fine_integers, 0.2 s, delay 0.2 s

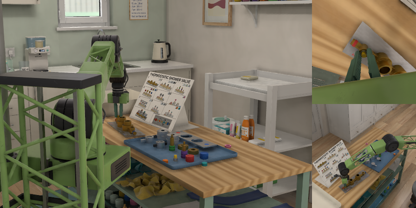R 1105 333 37, 0 0 -100, 8 -100 0, 17. Base. Camera -1179 -705 628, 92 33 -20, 34 -94 0
110521,33264,3674,31362,1202,11,1726,0,0,0

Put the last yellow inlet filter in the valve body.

110273,33068,5577,31369,1193,30,2604,0,-10,1
